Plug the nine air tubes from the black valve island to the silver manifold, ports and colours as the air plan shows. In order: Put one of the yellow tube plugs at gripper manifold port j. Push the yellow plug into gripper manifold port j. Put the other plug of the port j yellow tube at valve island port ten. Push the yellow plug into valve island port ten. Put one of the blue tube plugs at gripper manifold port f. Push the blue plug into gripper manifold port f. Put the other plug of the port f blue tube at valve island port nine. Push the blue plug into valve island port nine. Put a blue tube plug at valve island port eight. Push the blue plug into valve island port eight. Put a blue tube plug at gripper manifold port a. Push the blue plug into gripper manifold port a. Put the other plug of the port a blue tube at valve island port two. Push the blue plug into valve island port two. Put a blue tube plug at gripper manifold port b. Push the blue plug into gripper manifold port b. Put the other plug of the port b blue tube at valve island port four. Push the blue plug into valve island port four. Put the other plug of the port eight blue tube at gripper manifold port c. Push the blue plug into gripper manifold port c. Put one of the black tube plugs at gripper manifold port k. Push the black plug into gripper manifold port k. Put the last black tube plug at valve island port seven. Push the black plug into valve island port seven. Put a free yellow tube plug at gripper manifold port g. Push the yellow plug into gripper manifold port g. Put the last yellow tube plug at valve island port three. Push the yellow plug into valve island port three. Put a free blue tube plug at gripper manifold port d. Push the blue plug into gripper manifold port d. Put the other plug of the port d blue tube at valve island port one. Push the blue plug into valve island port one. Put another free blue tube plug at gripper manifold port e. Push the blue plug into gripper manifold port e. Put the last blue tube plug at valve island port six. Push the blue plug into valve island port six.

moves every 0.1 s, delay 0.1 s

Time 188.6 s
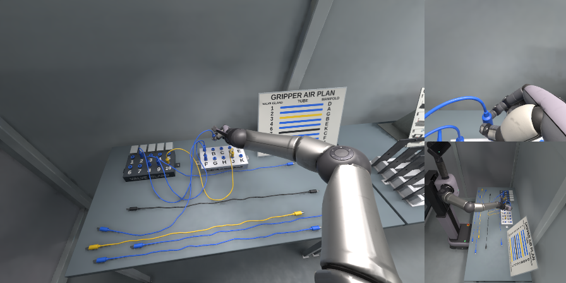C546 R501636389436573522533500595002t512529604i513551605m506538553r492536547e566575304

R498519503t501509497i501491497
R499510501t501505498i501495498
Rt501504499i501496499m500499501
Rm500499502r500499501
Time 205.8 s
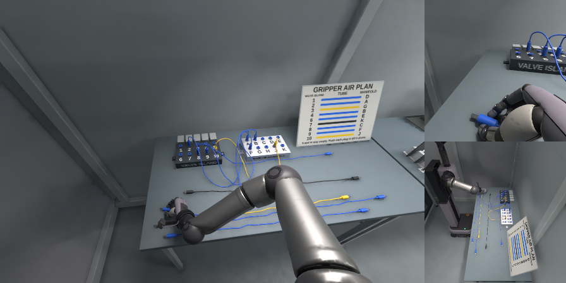C546 R455667320430571509513500599005t514526604i513552605m505536562r492534555e543596307

Rt499502500
Rt500504499i501496499
R500499499t500509497i501491496m500500498r500500498
R500492499t500512496i502488495m500500497
R501483500500500498500t500510496i502491496r500500497
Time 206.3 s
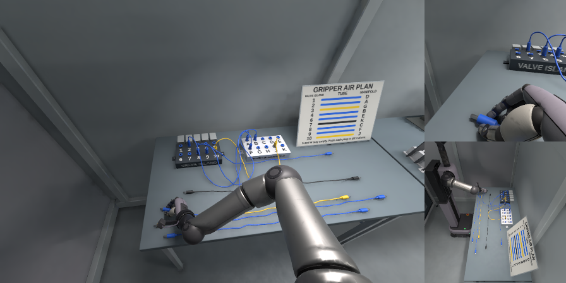C546 R455667320430571509513500599003t514528604i513550605m505536562r492534555e543596307

R504469500501499493500t500505498i501495498m500500497
R509460501501498487500t500504499i500496499m500500497r500500498
R514455506501496482500r500500498
R519456514502495478500m500500497r500500498
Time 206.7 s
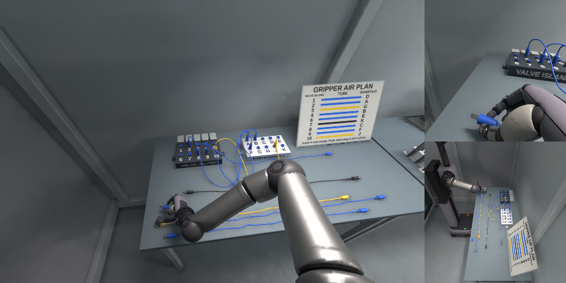C546 R456660320433574509512499599003t513528604i513550605m506537558r492534552e543589309

R523460523502495476500t501507498i501494498r500500498e508440501
R526464530502495475500t501508498i501493498m500500498r500501498
R527467535501495475500t501505499i501496499m500501498
R528469537501495475500m500501499
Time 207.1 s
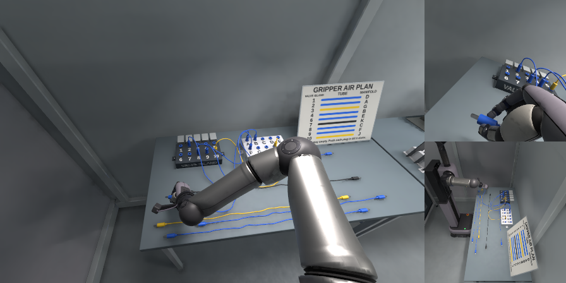C546 R463648326452587508506494600003t513528604i513550605m506537555r492534550e545571310

R527469538501495475500
R527469539502495476500m500500501
R527469538502495475500
R527470538502495476500e495469489
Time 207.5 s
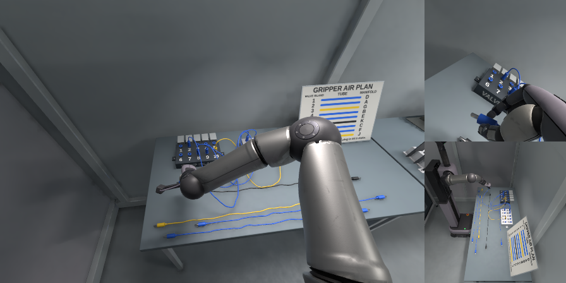C546 R473640338476597507499492600004t514528604i514550605m506538554r492535549e545556307

R526472536502496477500
R523475532502496479500
R516482522501497485500
R509489512
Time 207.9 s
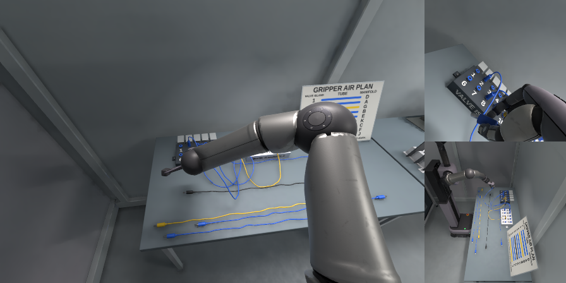C546 R481632349499600509492491599003t514528604i514550605m506537555r492535549e544547304

hold
hold
hold
hold
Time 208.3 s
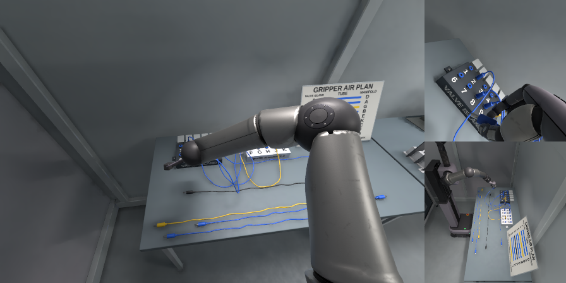C546 R484629352507599509490492599003t514528604i514550605m506537555r492535549e543545303

hold
B504506500
B511519499
B518533499
R494501502500500499500 B522541498
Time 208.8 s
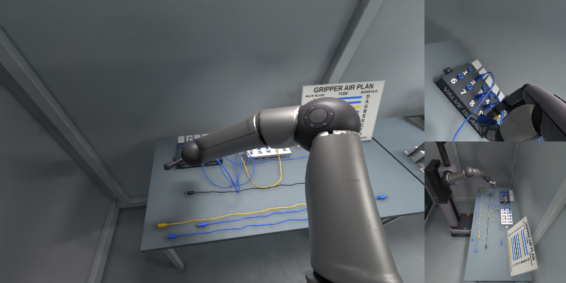C546 R483628353506599509490491599003t514528604i514550605m506537555r492535549e538545305

B523541499
B519534499
B511520499
hold
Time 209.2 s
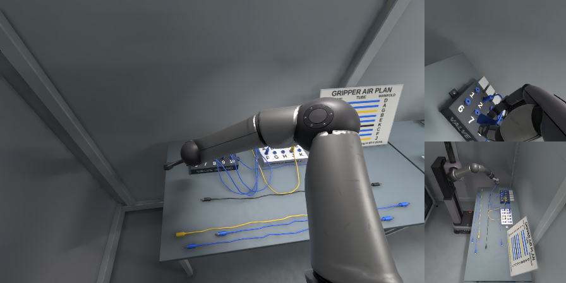C546 R485629352507599509490492599003t514528604i514550605m506537555r492535549e544545302

hold
hold
hold
hold
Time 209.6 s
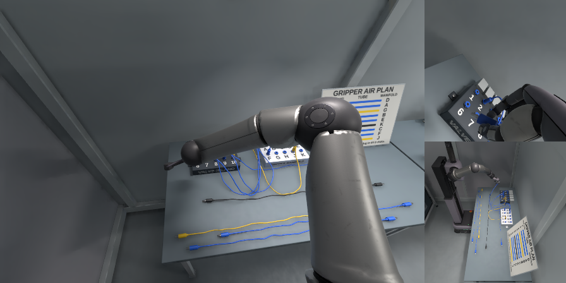C546 R484629353507599510490491599003t514528604i514550605m506537555r492535549e542545303

R497500500
hold
hold
R500499499
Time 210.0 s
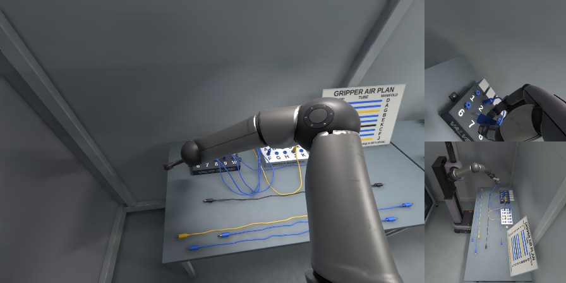C546 R484629352507599509490491599003t514528604i514550605m506537555r492535549e543545303

hold
R502499502500500498500
R508499512501499493500
R516498523501497488500
R523498534501496482500
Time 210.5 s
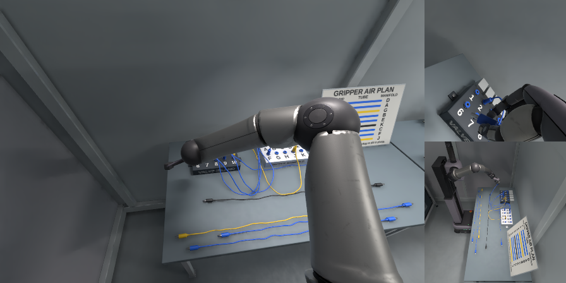C546 R485629353509599509490491599003t514528604i514550605m506537555r492535549e543545303

R527498540502495479500
R530498543502495477500t501506498i500495498
R530498544502495477500t501507498i500493498r500501500
R531498544502495476500t502508497i501492497m500500499r500501499
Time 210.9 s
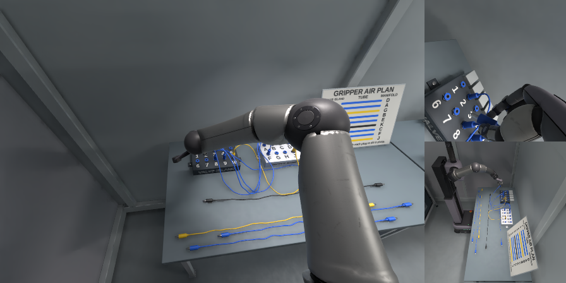C546 R494628366530595512483493598003t514528604i513550605m506537555r492535549e538547304

R531499544502495476500t501509497i501491497m500500498
R529501542502495476500t501510497i502490497r500501499
R527506540502496477500t500511496i502489496
R522516535502496480500r500500499
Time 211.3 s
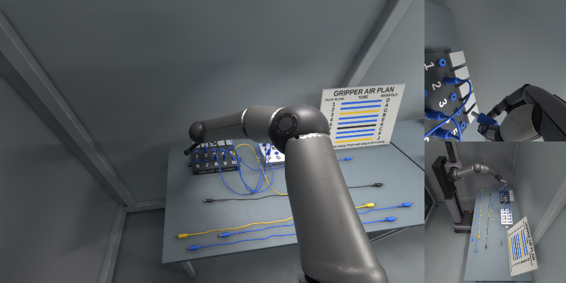C546 R504628380552584516476497597003t515528604i513550605m506537553r492536548e533553306

R517525530502496483500t500511496
R511532522502497488500
R505535516502498492500
R502532510501499495500
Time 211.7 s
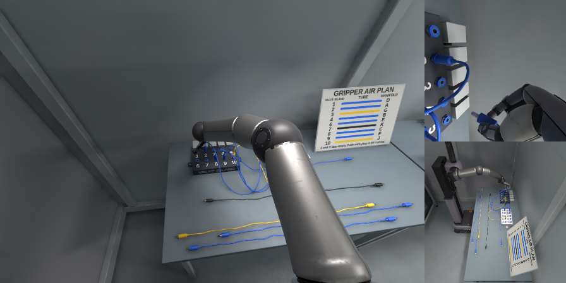C546 R510634389564574518473500596002t515529604i513550605m506537553r492536547e529561308

R500526506501499496500t499509498i501492498
R499517502t498505499i500495499
Rt499504499m500500501r500500501
hold
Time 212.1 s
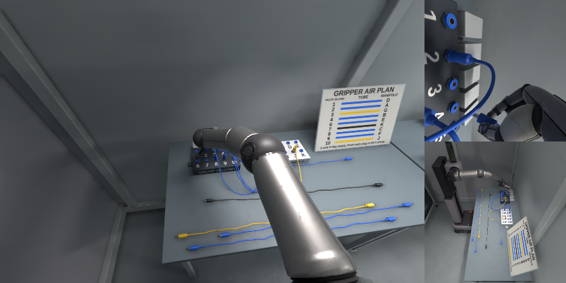C546 R511643391568571520472500596003t514528604i513551605m506537553r492536547e525571308

Rm500500502r500499502
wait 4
R500498499
hold
R500498499
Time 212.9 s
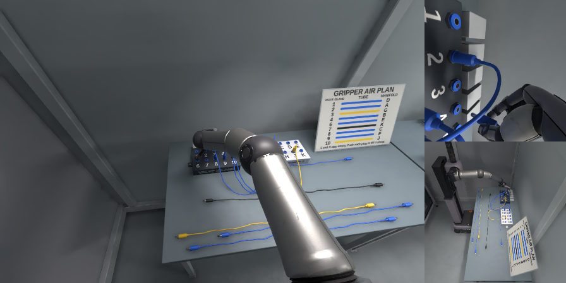C546 R511644392568571520472500596003t514528604i513550605m506537555r492535549e525571309

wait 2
R498508498499500496500
R496516497499500492500
R496519497499500492500
R497516498
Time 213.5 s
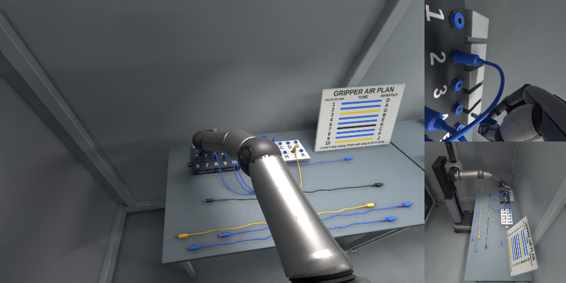C546 R510645392570569520472501596003t514528604i513550605m506537555r492535549e523574308

R499510498
R500506498
R500505499
R499504499
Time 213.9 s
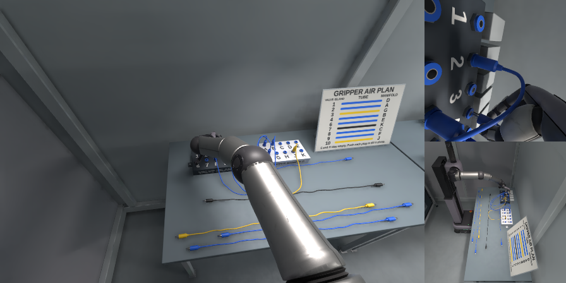C546 R510650391573566519472503596003t514528604i513550605m506537555r492535549e521579308

hold
hold
hold
hold
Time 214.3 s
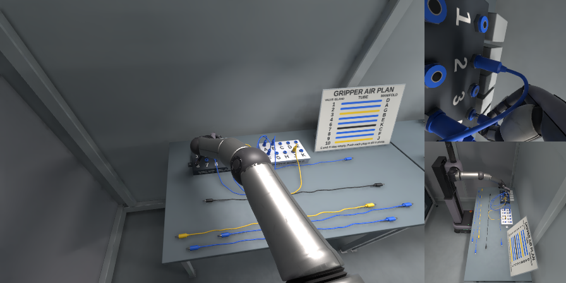C546 R510651391573566519472503596003t514528604i513550605m506537555r492535549e520580308

hold
R500501499t500509498i502490497
R500503499t500510497m500500499r500501499
R500505499m500500498
